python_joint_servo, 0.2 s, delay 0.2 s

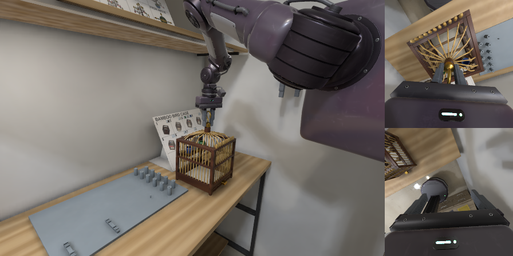R joints -17 139 24 111 -68 41 138, 439 -314 413, 0 0 -100, 0 -100 0, 110. L joints 118 7 -130 77 -59 35 -27, 565 59 278, 0 -1 -100, 12 99 -1, 24. Torso joints 830. Base. Camera -112 544 487, 83 -50 -27, -51 -86 4
right.servo_j([-0.300, 2.418, 0.414, 1.942, -1.192, 0.721, 2.401])
right.gripper.move(0.110)
left.servo_j([2.052, 0.117, -2.276, 1.344, -1.030, 0.602, -0.471])
left.gripper.move(0.024)
torso.move(0.830)
base.move(0.000, 0.000, 0.000)

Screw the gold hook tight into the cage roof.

left.servo_j([2.051, 0.121, -2.275, 1.348, -1.027, 0.598, -0.470])
left.gripper.move(0.054)
